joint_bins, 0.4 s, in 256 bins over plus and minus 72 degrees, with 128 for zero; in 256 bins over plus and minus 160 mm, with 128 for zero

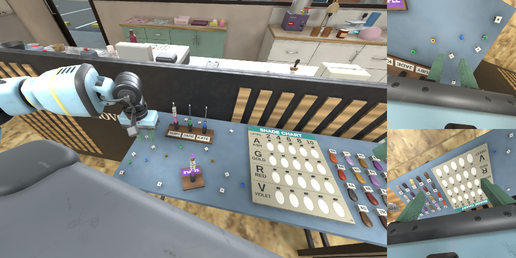R joints 130 57 -83 114 -69 107 -120, 399 -280 1181, 1 0 -100, 0 100 0, 110. L joints 108 69 -96 123 -93 85 -107, 390 320 972, 0 0 -100, -32 95 0, 31. Torso joints 470. Base. Head 22 47. Camera 145 30 1388, 63 26 -73, 38 -92 0

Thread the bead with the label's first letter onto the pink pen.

128 128 128 128 128 128 128 255 117 153 123 147 114 118 129 71 128 128 128 128 128 128
